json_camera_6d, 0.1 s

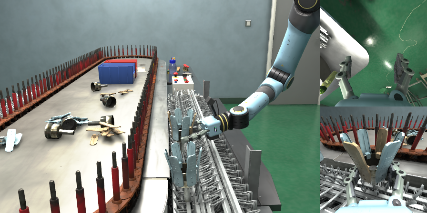R 65 101 1027, -95 26 -18, -26 -28 92, 68. L 443 144 385, 2 96 28, 70 19 -69, 104. Camera 417, -1 -96 -28
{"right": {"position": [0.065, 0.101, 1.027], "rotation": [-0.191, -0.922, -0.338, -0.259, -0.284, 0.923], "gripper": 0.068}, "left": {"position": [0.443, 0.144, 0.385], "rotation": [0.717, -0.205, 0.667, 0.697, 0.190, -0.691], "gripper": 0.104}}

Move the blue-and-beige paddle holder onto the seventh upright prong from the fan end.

{"right": {"position": [0.065, 0.105, 1.028], "rotation": [-0.191, -0.922, -0.337, -0.259, -0.284, 0.923], "gripper": 0.058}, "left": {"position": [0.443, 0.144, 0.385], "rotation": [0.717, -0.205, 0.667, 0.697, 0.190, -0.691], "gripper": 0.104}}
